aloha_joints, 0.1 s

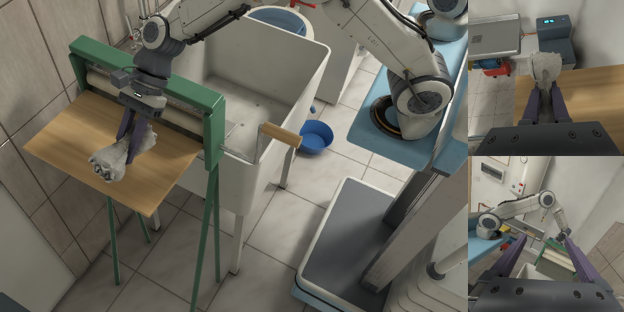R joints 19 14 110 70 110 33, 596 -65 792, -16 98 -7, 93 17 32, 80. L joints 25 42 87 122 -45 104, 734 559 517, 3 67 -74, 100 -3 1, 17. Torso joints 780. Camera 326 887 1185, 26 -53 -81, -87 -49 3
[0.439, 0.727, 1.522, 2.135, -0.788, 1.810, 0.21, 0.323, 0.239, 1.921, 1.228, 1.925, 0.575, 1.00, 0.780]

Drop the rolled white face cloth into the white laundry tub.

[0.413, 0.676, 1.516, 2.173, -0.825, 1.745, 0.10, 0.323, 0.238, 1.921, 1.228, 1.925, 0.576, 1.00, 0.780]
